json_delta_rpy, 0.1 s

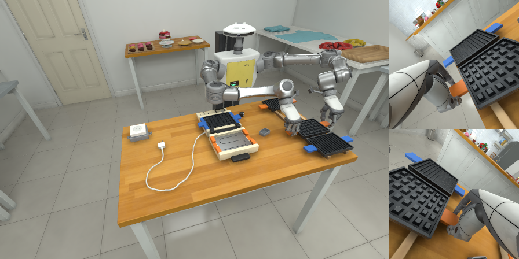R 716 12 831, 0 0 -100, 100 -2 0, 15, tips 15 30 133, 16 75 135, 7 47 72, -11 45 63. L 714 240 831, 0 0 -100, -100 -3 0, 15, tips 15 -30 133, 16 -75 135, 7 -47 72, -11 -44 64. Base. Camera 1361 -637 1475, -78 17 -61, 25 97 -6

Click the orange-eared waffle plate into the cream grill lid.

{"right": {"position": {"x": 0.4, "y": -0.1, "z": 3.6}, "grip": 0.00, "middle": {"middle_x": 0.0, "middle_y": 0.0, "middle_z": -1.8}}, "left": {"position": {"x": -0.3, "y": -0.3, "z": 3.2}, "grip": 0.00, "thumb": {"thumb_x": 0.1, "thumb_y": 0.6, "thumb_z": -1.0}, "middle": {"middle_x": 0.0, "middle_y": 0.0, "middle_z": -1.7}, "ring": {"ring_x": 0.0, "ring_y": -0.8, "ring_z": -1.8}}}
